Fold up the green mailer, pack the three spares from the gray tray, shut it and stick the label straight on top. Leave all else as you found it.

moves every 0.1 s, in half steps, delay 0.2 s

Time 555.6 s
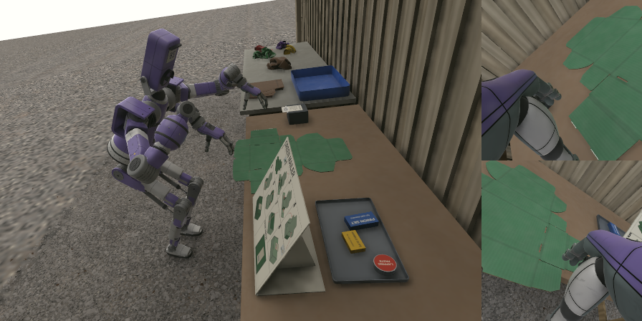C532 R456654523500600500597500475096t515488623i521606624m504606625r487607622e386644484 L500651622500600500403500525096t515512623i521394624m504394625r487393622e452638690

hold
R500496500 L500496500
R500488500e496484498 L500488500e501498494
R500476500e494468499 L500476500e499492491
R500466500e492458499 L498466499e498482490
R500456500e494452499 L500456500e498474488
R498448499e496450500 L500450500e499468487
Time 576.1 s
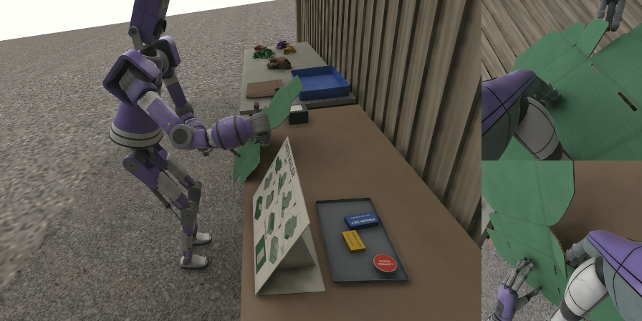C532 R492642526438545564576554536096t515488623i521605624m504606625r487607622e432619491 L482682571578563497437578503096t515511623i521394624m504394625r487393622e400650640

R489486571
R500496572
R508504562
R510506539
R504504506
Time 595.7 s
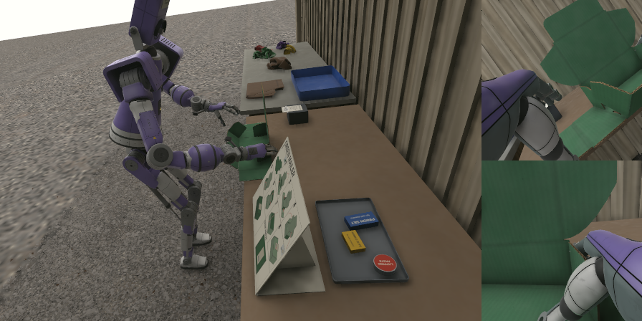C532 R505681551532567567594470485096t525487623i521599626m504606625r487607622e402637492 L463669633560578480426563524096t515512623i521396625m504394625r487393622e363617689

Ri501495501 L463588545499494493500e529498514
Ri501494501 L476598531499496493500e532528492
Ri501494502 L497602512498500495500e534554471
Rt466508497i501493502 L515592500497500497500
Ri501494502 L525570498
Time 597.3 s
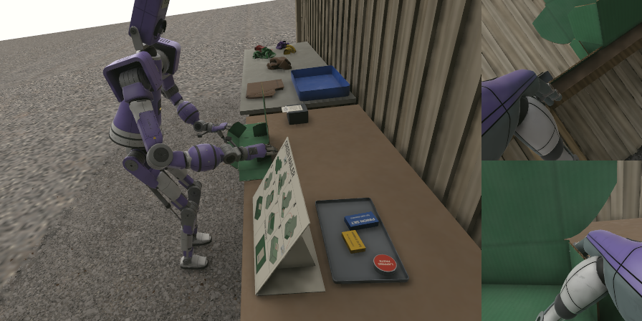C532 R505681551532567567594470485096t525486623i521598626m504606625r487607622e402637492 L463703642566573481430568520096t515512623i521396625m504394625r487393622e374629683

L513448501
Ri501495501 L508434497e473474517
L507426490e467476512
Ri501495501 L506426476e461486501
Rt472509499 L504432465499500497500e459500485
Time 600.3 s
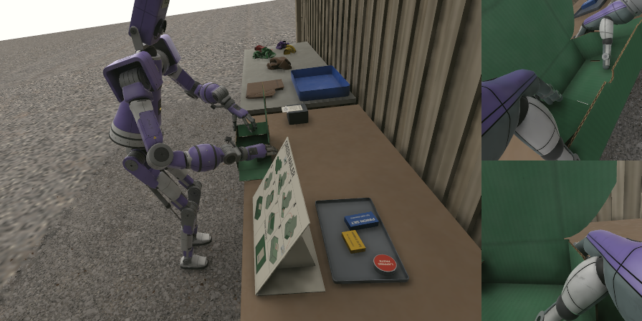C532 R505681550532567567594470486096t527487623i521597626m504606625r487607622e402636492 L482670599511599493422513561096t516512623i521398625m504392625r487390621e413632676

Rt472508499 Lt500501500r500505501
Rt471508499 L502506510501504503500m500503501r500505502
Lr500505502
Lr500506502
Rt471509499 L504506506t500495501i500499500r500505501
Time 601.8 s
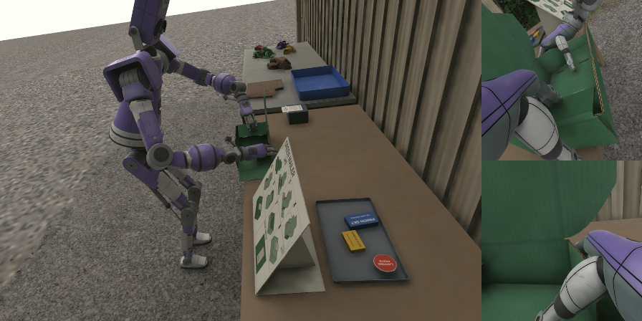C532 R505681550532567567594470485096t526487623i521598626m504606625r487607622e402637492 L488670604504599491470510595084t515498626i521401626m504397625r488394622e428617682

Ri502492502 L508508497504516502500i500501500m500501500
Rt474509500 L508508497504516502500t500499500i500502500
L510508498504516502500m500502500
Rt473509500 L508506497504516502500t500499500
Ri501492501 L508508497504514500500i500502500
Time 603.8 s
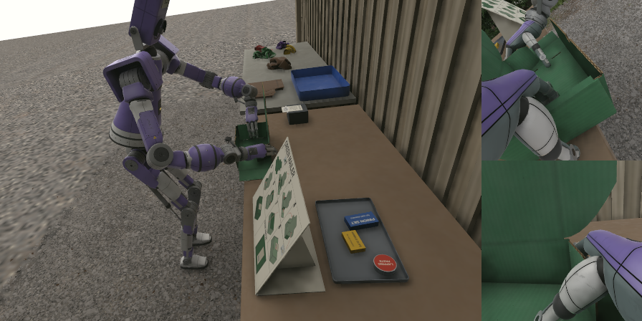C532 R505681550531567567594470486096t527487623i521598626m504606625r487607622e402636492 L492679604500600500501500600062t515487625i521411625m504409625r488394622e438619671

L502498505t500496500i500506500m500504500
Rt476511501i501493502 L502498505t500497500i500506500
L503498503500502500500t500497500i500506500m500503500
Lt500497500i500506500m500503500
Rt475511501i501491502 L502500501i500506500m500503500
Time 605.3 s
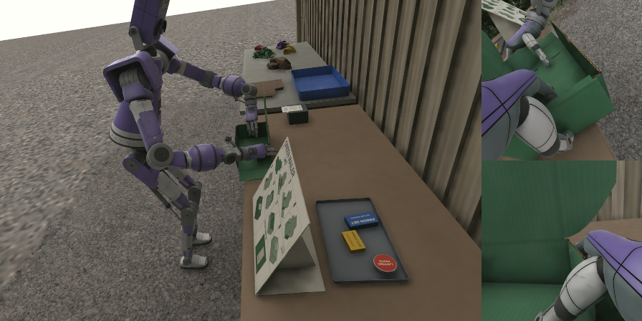C532 R505681550532567567594470486096t527487623i521599626m504606625r487607622e402636492 L492678605500600500502500600027t516468622i521427625m504424624r488396622e438618672

Lt500494499i500509499m500504500r500502500
Rt474511501 Lt500493498i500509498m500504499r500502500
Lt500491497i500509498m500504499r500502500
Rt475511501 Lt501490497i500509498m500504499r500503500
Lt501490497i500509498m500503500
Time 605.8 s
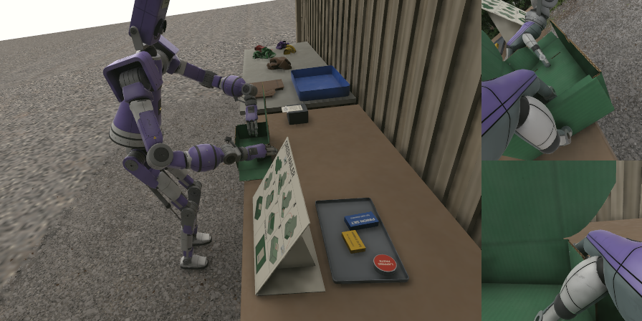C532 R505681550532567567594470485096t527487623i521600626m504606625r487607622e402636492 L492678606500600500502500600015t516462621i521433624m504431624r488399622e438618672

Lt501488496i499509498m500503500r500503500
Rt474511500 L503498499t501487495i499510498m500503500r500503500
Rt473511500i501492501 Lt501486494i499510497m500503499r500503500
Ri501493501 L503498499t502484493i500512496m500504499r500504500
Lt502483493i500513496m500504499r500504500
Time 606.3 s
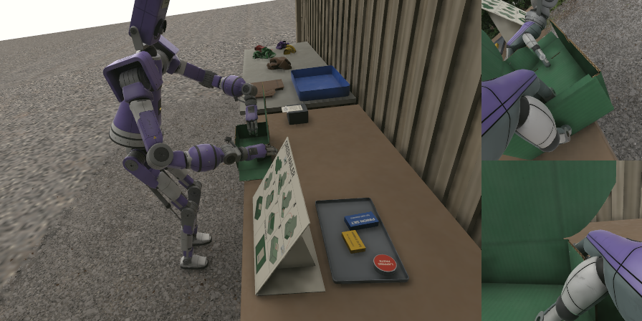C532 R505681550532567567594470485096t527487623i521600626m504606625r487607622e402636492 L492678606500600500502500600010t516460621i521436625m504435624r488403622e438618672

Ri501492502 Lt502482492m500504499r500504500
Lt502481492i499513496m500504499r500504500
Lt502479490i499514495m500505498r500504500
Ri501493502 Lt502478490i499515495r500505500
Rt474511500 L503502499496500500500t502477489i499516494m500506498r500505500
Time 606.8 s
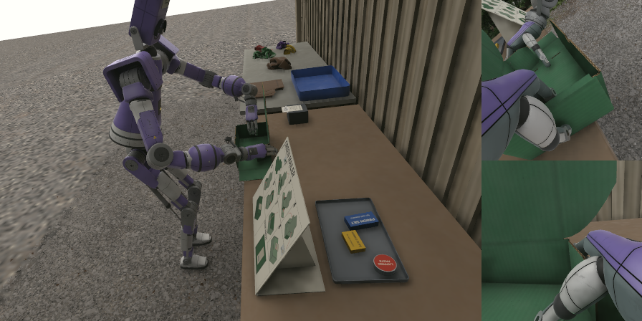C532 R505681550532567567594470485096t527487623i521598626m504606625r487607622e402636492 L492678606500600500502500600008t516459621i521437625m504436624r488410622e438618672

L502508501493500501500t503477488i499517494r500505500
Rt475511501 L503514503491498501500t503476487i500517494m500506498r500505500
Ri501491502 L503518503489500500500t503476487m500507498r500505500
Rt476510501 L501522503491500501500t503475487i500518493r500505499
Rt478510501i501492502 L501528503491500501500t503476488r500506499
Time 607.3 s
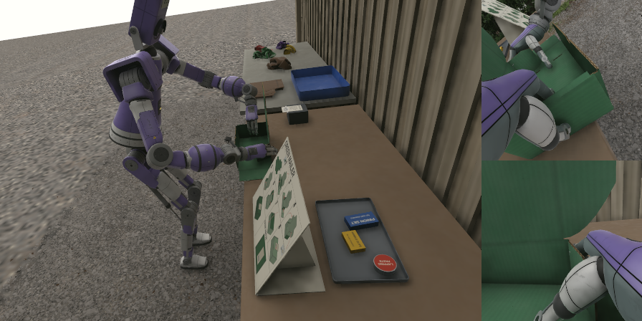C532 R505681550532567567594470485096t527487623i521601626m504606625r487607622e402636492 L492678606500600495501505600004t517457621i521438625m504437624r488417622e437619673

L499532502493500501500
L499536502493500501500r500505500
L500532500
Rt477509501 Lr500504500
Lr500504500
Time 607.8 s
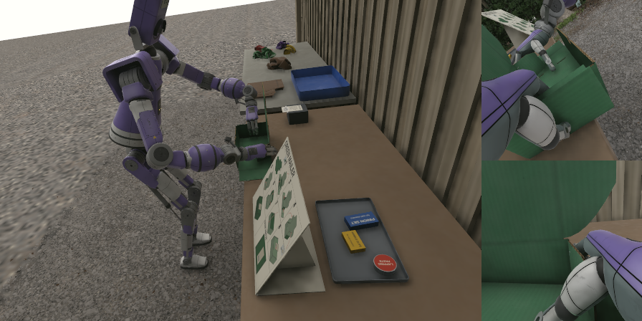C532 R505681550532567567594470486096t528487623i521601626m504606625r487607622e403636492 L493680607501599485501515599003t517456620i522438624m504437624r488425621e434621673

Ri502492502
Lr500504500
hold
Rt476508500 Lr500504500
L498524499
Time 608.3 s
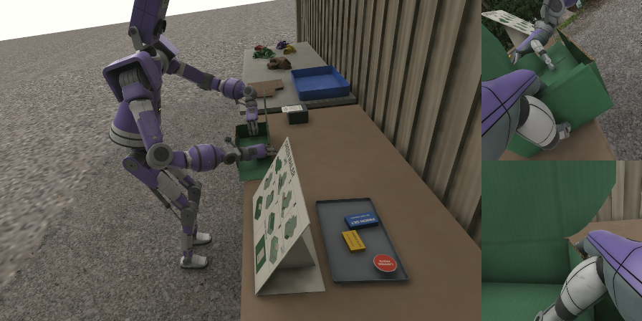C532 R505681550532567567594470486096t528487623i521601626m504606625r487607622e403636491 L493681607501599485501515599003t517456620i522438624m504437624r488431621e434621672

L498528499r500504499
L498532499
Rt476508500i501493501 L498536499
L498536499
Rt476507500
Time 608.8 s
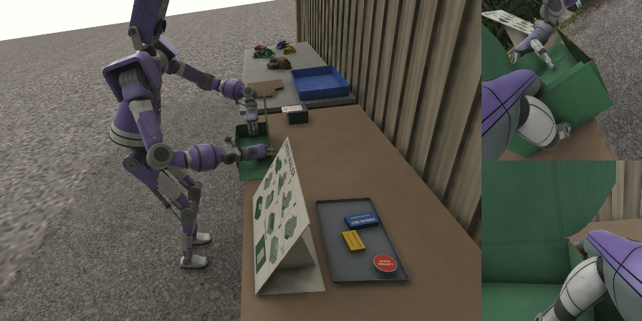C532 R505681550532567567594470486096t528487623i521601626m504606625r487607622e403636491 L493682607501599485501515599003t517455620i522438624m504437624r488435620e434621672

Ri501494502 L496528498
Rt478506500
Ri501492502
Rt479506500
hold
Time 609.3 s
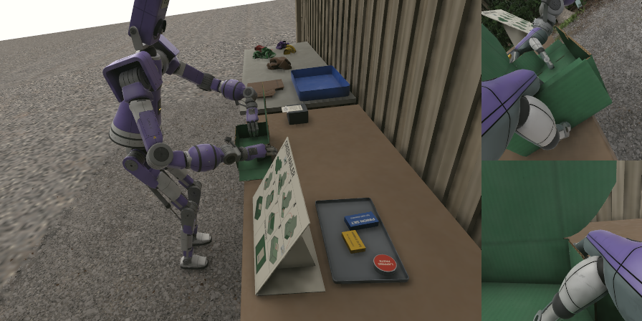C532 R505681550532567567594470485096t528487623i521600626m504606625r487607622e402636492 L493682607501599485501515599003t517455620i522438624m504437624r488435620e434622672

Rt481506500 L496528498
L496532498
Rt483506501 L496534498
Ri500492502 L496536498
Rt484505501 L496534498
Rt485505501
Rt487505500
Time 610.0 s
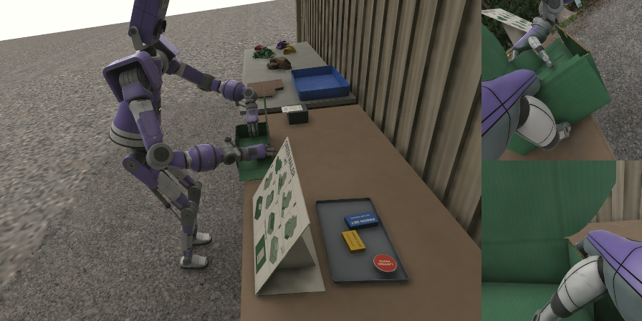C532 R505681550532567566594469486096t529487622i521600626m504606625r487607622e402636492 L493684607501599485501515599003t517456620i522438624m504437624r488435620e434622671

Rt488505501
Rt487505501
Ri501492502
hold
hold
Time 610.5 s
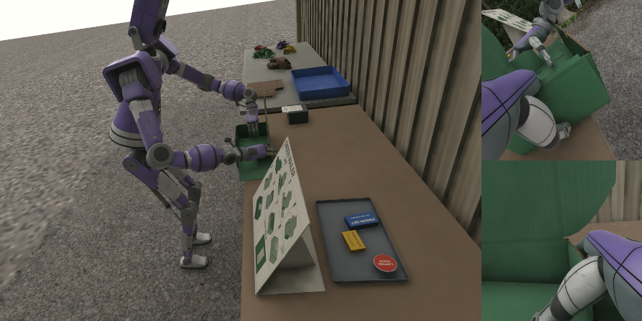C532 R505681550532568566594468486096t531487622i521600626m504606625r487607622e403636491 L493684607501599485501515599003t517456621i522438624m504437624r488436620e434622671

Rt487504501i501491502
hold
Rt488503501
Rt489503501
Rt488503501
Rt486503501
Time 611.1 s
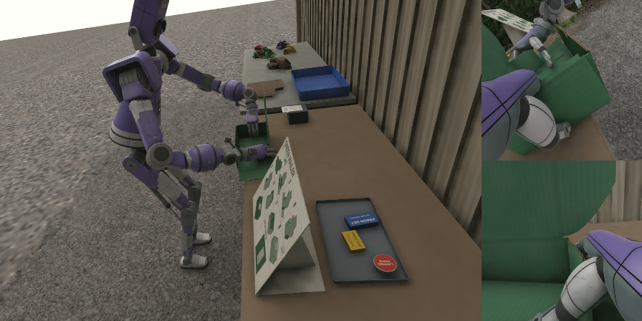C532 R505682550532568566594468487096t531489622i521600626m504606625r487607622e403636491 L493684607501599485501515599003t517456621i522438624m504437624r488436620e434622671

hold
Rt484502501
Rt483503501
hold
Rt482503502
Rt481503501
hold
Rt480503501
Rt480504501
Rt479504501
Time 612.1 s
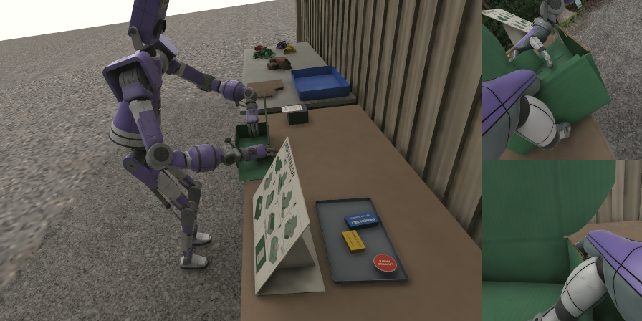C532 R505682550533567566594468486096t531489622i521600626m504606625r487607622e402636491 L493684607501599485501515599003t517456621i522438624m504437624r488436620e434622671

Rt478504501
Rt477504501
hold
Rt476504500
Rt476504500
Rt475504500
Rt474504500
Rt474504499
Rt474504499i502492502
Rt474504499
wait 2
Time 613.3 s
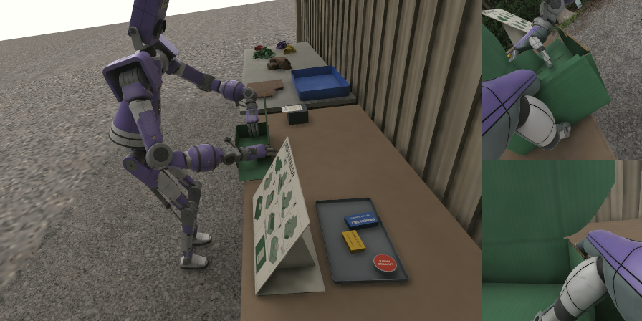C532 R505681550533567567594469485096t529490623i520600626m504606625r487607622e402637492 L493684607501599485501515599003t517456621i522438624m504437624r488436620e434622671

Rt474505499
hold
Rt475504499
R496526505t476504499i503493502
R496506483
R495480456t477504499
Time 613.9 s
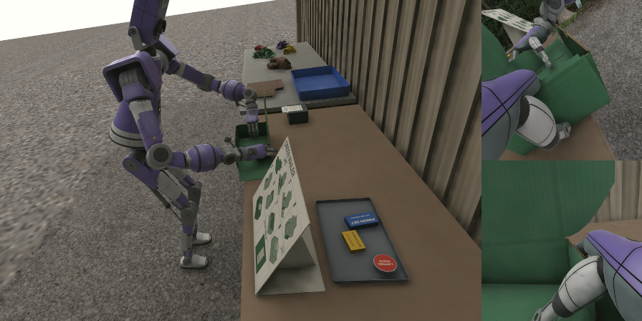C532 R505681550533567567594469484096t529490623i520600626m504606625r487607622e402637493 L493684607501599485501515599003t517456621i522438624m504437624r488436620e434622671

R472466444t480502499i502494501
R444464452i500503499
R442452484488492503500t501496500i499511497
R460436518472486514500t505495500i498511497
R478422536462482523500t506495500i499508498e512496498
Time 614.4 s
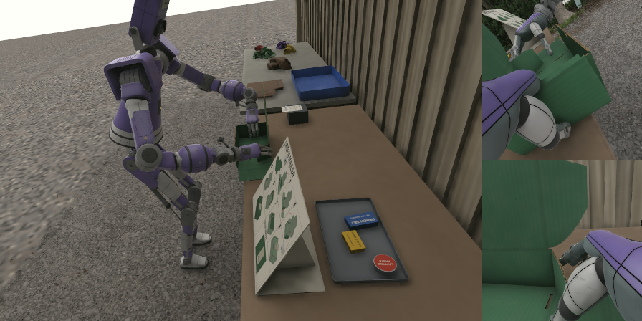C532 R497674540533569564593467487092t507493623i523596627m504606625r487607622e395632484 L493684606501599485501515599003t517456621i522438624m504437624r488436620e434623671

R483420540459482524500t506498500e546488494
R476438555458490517500t504499500e553504514
R468466575459498509500
R466484594460506498500
R467496599460508492500
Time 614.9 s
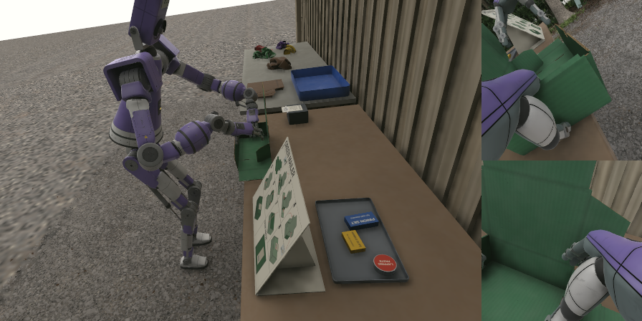C532 R488657551514591540598481507096t515488623i521606624m504606625r487607622e397631484 L493684606501599485501515599003t517456621i522438624m504437624r488436620e434622671

R464500604461510490500
R465504602463512491500
R481524590471512486500e508530599
R498552575485512478500e488520569
R517554546494506482500
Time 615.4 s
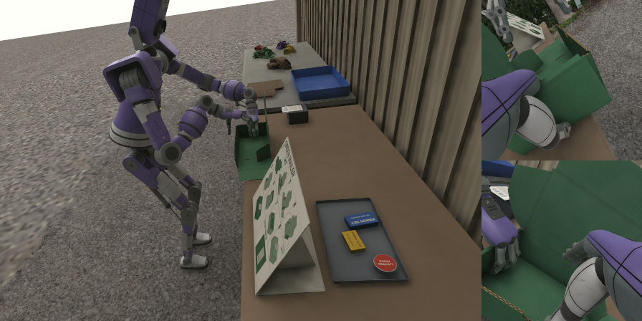C532 R479656575524597506597476505096t515488623i521606624m504606625r487607622e405645510 L493684606501599485501515599003t517456621i522438624m504437624r488436620e434622671

R532536522498502490500
R537516505500500496500
R531508498
R519504497
R512502497
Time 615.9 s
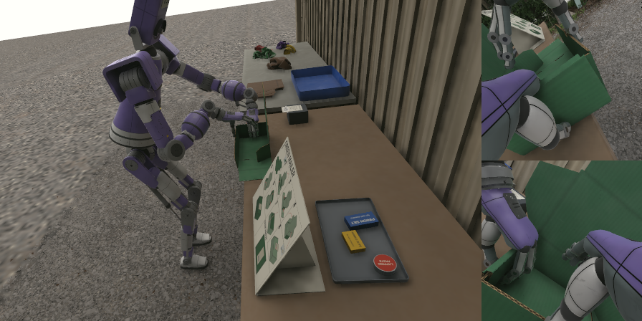C532 R484665584534594500594466502096t515485622i521606624m504606625r487607622e405647521 L493684606501599485501515599003t517456621i522438624m504437624r488436620e434622671

Rt500505502
Rt500506502
Rt500507503
R507510499501502513500t500508503
R509518499501506529500
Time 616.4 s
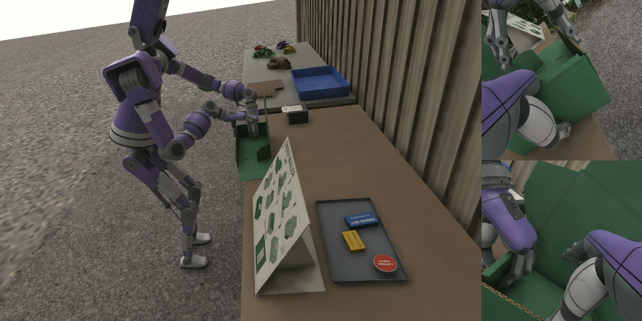C532 R486664584534594501594466502096t515484622i521606624m504606625r487607622e406647521 L493684606501599485501515599003t517456621i522438624m504437624r488436620e434622671

R510524498500508537500t500508503
R508526497501508539500
R506526496501508539500
R505528493501508539500t502506502e533490525
R503528493502508540500e537488520
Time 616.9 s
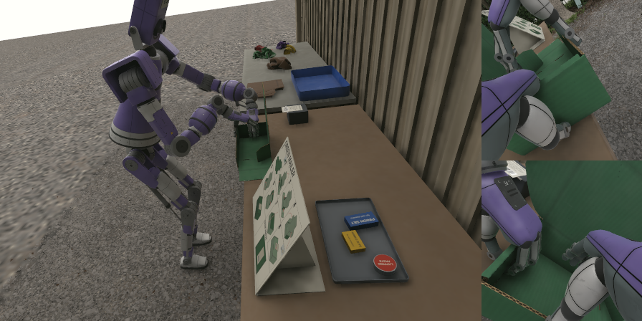C532 R486668584512599500599488498096t514488623i521606624m504606625r487607622e411646527 L493684606501599485501515599003t517456620i522438624m504437624r488436620e434622671

R501530492502508540500e543482507
R498532495502508540500t502507502e548478494
R499528493503508538500e549472486 Lt502480490i498516495m500506498r500502500
R496530494502506536500t502507502e543476486 L496528498t501491496i499507498m500503499r500501500
R498530495503504529500e531480487 L498524499507500503500t500501500i501500500m500499500r500499500e506498496
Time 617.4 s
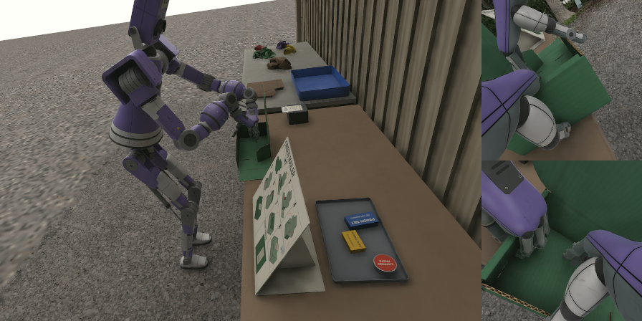C532 R483673583476597502597524491096t515487623i521606624m504606625r487607622e422642531 L493684606501599485501515599003t517456621i522438624m504437624r488436620e434622671

R498526495503502519500e517490492 L499518497508500501500t500501500i501499500r500498500
Re505496493 L501512498509502499500t500501500i500497501m500498500r500497500
Rt500509503 L500506500508502501500i500496501m500497500r500497500
L501500498508500501500i500496501m500498500r500499500
Rt500510503m501501501 L503496497508500497500i500496500m500501500r500502500
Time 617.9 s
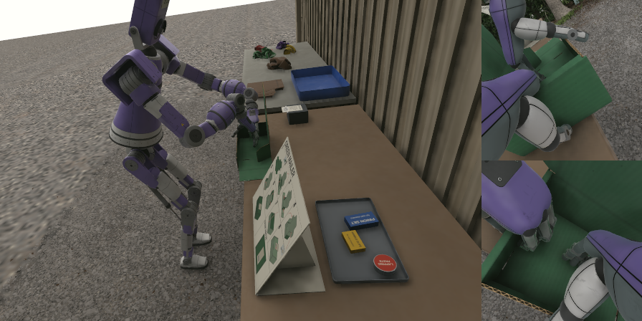C532 R482677583458591506590542489096t516486622i521606624m504606625r487607622e429638529 L493684606500599489502511599008t517460621i522438624m504436624r488433620e436621671

Rt500512504 L505492498506500492500t500499499i500498500r500504500
Rt500513504m501502501 L509488499504500480500
L513490499503500468500i500501501m500502500
Rt500514504 L515492500501500461500t500498499i500503500m500502500
Rt500515504 L517492501499500461500t498509503i499499501m500499501r500498501
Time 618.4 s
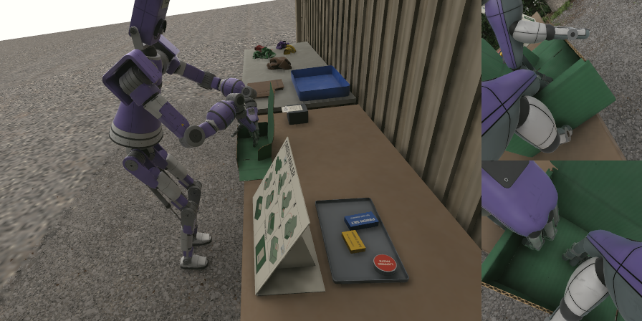C532 R482677583458591506590542489096t516484622i521606624m504606625r487607622e429638529 L494681606510599494503506600012t517461621i522433624m504435624r488435621e435620673

Rt499514504 L515494500500500463500t498510503i499503500
Rm501501500 L513498499500500470500t499504502i499501500m501500500
L511502500500500474500t501485495i499510497m501505498r500502500
Rt499514504 L511502500499500478500t502475490i499514495m500508497r500503499
Rt499515504 L506502501500500485500t503475489i499515495m500508497r500504499
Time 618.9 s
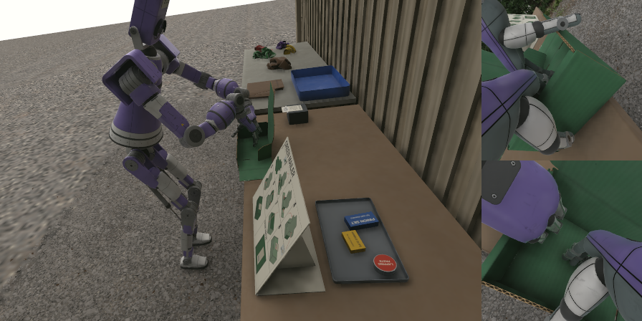C532 R482677583458591506590542489096t515486622i521606624m504607625r487607622e429638529 L499679605541591494504505600018t515467624i521435625m504434625r488434621e429621678

Rm501500500 L504502500499500491500t503476488i499515494m500507497r500504499
Rt499515504 Lt503477488
Rt499515504 Lt503476487i500517493m500509497r500503499
Li500518493m500510497
L503500499
Rm501498501 Lt503475487m501510496
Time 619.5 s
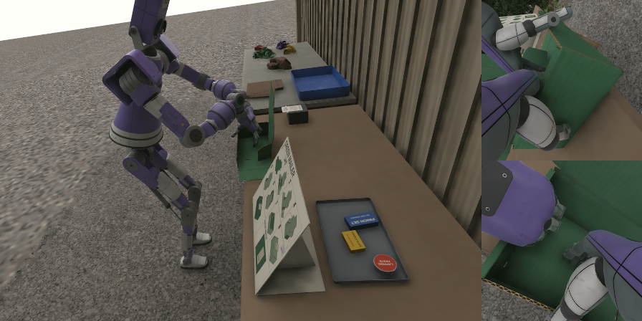C532 R482677583458590506590543489096t515487623i521606624m504608625r487607622e429638529 L500679606550586494505505600004t516457621i521439624m504439624r488438621e426622680

L502500501
hold
Rm501498501 L502500501
Rt499515503
Rm501498501
hold
Rm501498500
Rt500510502
Rm500498501 Lt503474487i500519493m500511495
Rt500509502
L501500503
hold
Rt499508502
hold
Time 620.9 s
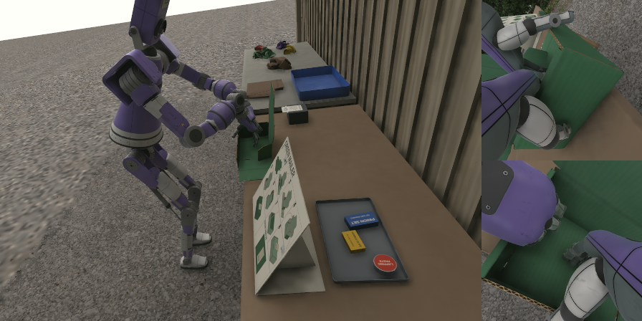C532 R482677583458591506590542489096t515490624i521606624m504606625r487607622e429638529 L500679606550586493505505600003t516458622i522440625m504439624r488438620e426622680

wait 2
L501508503497500501500
Rm500500501 L500514504496502500500
Rt500509502 L500520504494504499500
Rt500508502 L501526507496504500500
Rt499506501 L501532507497502503500
Rt499505501m499499500 L501536507497502503500t504474485m500510496
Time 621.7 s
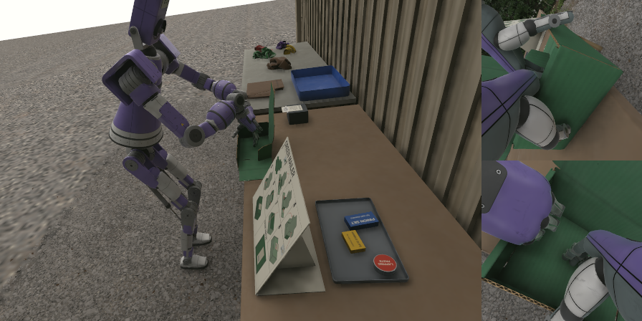C532 R482677583458591506590542489096t515491624i521606624m504606626r487607622e429638529 L501679606551585489507509599003t515457622i522440625m504439624r488438621e425622680

Rt499504500 L501542507
Rt499502500 L501546507500502504500
Rt499500500
Rt499500500m499500501
L500542504504502502500
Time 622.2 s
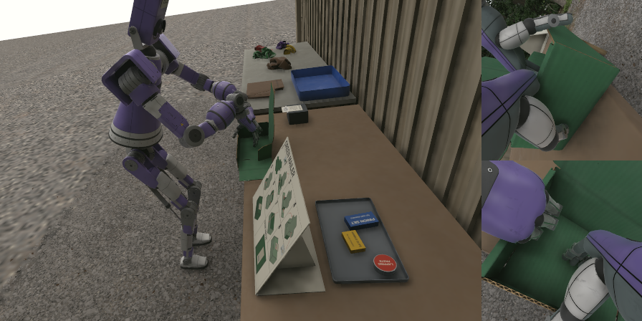C532 R482677583459591506590542489096t515492623i521606624m504606625r487607622e429638529 L501680606550585484508513599003t514457620i522440625m503439624r488437621e425623679

hold
Rt500501500
Rm498500501
Rm498501501
hold
hold
Rm498501501
hold
hold
Rt501501500m498502501
hold
hold
Rt500498500
Rt499496500
hold
Rm498503500
hold
Rm497503500
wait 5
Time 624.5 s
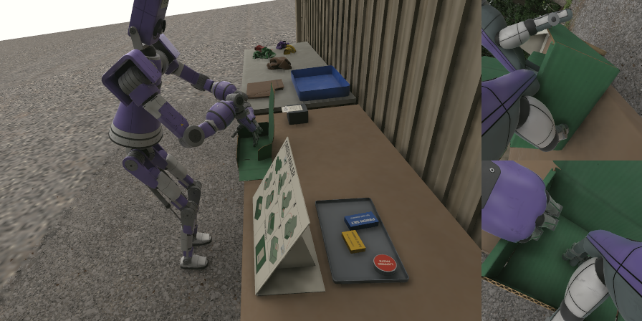C532 R482677583459591506591541490096t515488623i521606624m504606625r487607622e429638529 L501680606550585485508513599003t513457620i522440625m503439624r488437621e425623679

Rt501501500
Rm498503500
hold
hold
Rt500499500
Rm498504500
hold
hold
hold
Rt499501500
hold
hold
hold
hold
hold
hold
hold
Rt501500500m498505500
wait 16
Rm497505499
hold
hold
hold
Rm498505500
hold
hold
hold
hold
hold
hold
hold
hold
hold
hold
hold
hold
hold
Rm498506501
hold
Lt506475487i499518492
R498500495e505496493 Lt505479491i499516494m501509497r500502500
R494480493e516488483 Lt504483493i498514495m501508498
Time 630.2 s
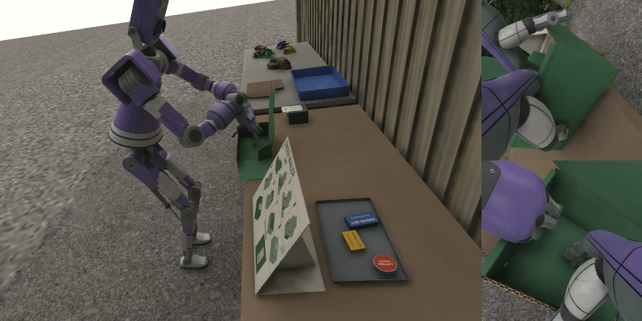C532 R482677583459591506591541490096t515488623i521606624m504606626r487607622e429638529 L501680606550585485508513599003t513457620i522440625m503439624r488437621e425623679

R499454487501498492500m498503499e517482460 Lt504485494i498512496m501507498
R505436478505494472500m501497499e504488441 Lt504486495i499511496
R509436463511492463500m502495499e481496427 Lt504486495m501506498
R513448449516492463500e465500420 Lt504487495i500510497
R518460432521492466500m501498500e448496404 Lt504487495
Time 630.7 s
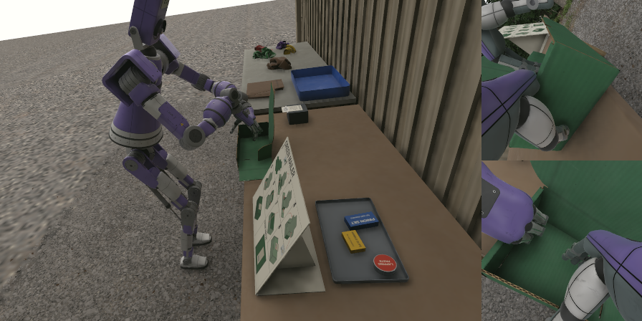C532 R481668580467594506594533492096t516488623i521606624m502611626r487607622e431635521 L501681606549586484508513599004t513458621i521440625m504439625r487437621e425623679

R520478422525492472500e434492396 Lt504488495
R522484412529490473500 L499540506i499509497
R524486408530490471500
R523488410530492471500 Lt504488496m500505498
R524492413531494472500
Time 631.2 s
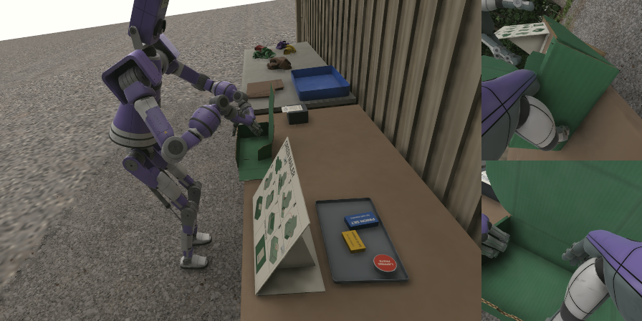C532 R487657561497596526600502504096t516488623i521606624m504606625r487607622e417634496 L501681606549586484508513599004t513458621i521440625m504439625r487437621e425623679

R524518430533500475500
R522552448536508476500
R520576458539514480500
R518580462539516480500
R531572472533514484500
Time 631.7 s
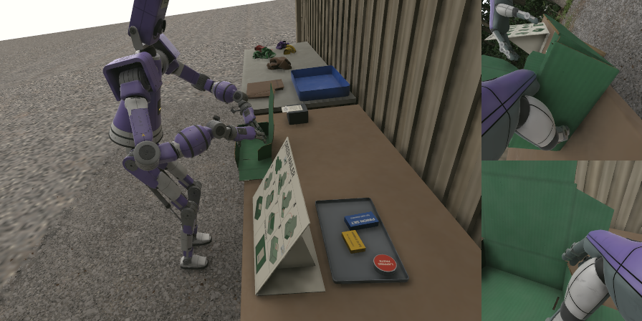C532 R492662543519583553597477500096t516488623i521606624m504606625r487607622e397627479 L500681606549586484508513599004t513458622i520440625m504439625r487437621e425623679

R549560488522510490500
R561544511511506494500
R558538531
R540528543
R522522546
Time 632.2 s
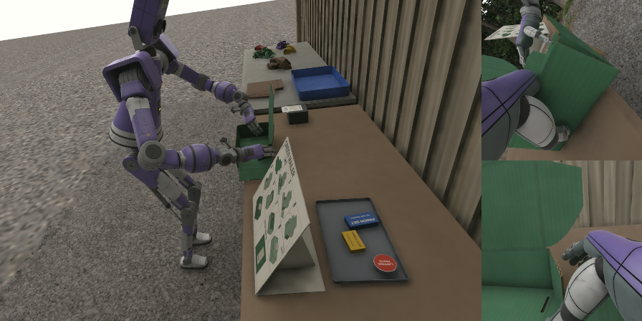C532 R503676540533567567594468486096t516488623i521606624m504606625r487607622e400628481 L501681606549586484508513599004t513458622i520440625m504439625r487437621e425623679

R507516535
R497512523t499500500
R490514513
R488514512t497499500
R490514513
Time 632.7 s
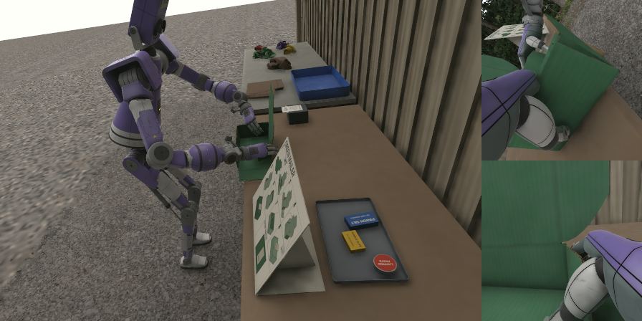C532 R506679548533567567594468486096t517489623i521606624m504606625r487607622e404634490 L501681606549586485508513599004t513458622i520440625m504439625r487437621e425623679

Rt495496498i500497501
hold
Rt494495497i501495502
Rt493495498i502495502
Rt492497498i502494502
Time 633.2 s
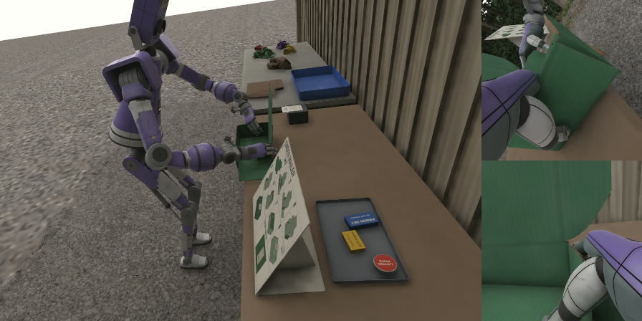C532 R505679549533567567594469485096t519489623i520609623m504606625r487607622e402636491 L501681606548586484508513599004t513458622i520440625m504439625r487437621e425623679

Rt492498499i502494502
Rt491499499i502495502
Rt491500499
Rt491501499
Rt491503500i502494502
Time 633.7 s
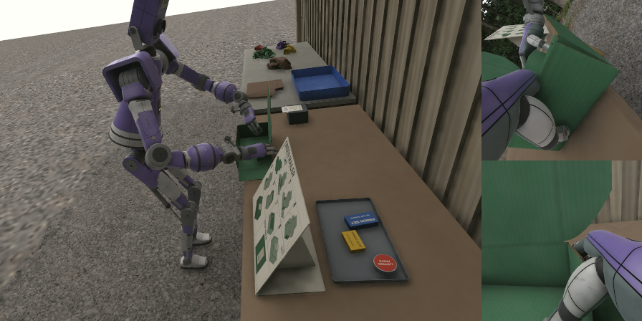C532 R505679549533567567594469485096t518489623i520607624m504606625r487607622e402636491 L501681606548586484508513599004t513458622i520440625m504439625r487437621e425623679

Rt490503500i503494502
Rt490504500
Rt489504500
hold
Rt488504500
Ri502496501
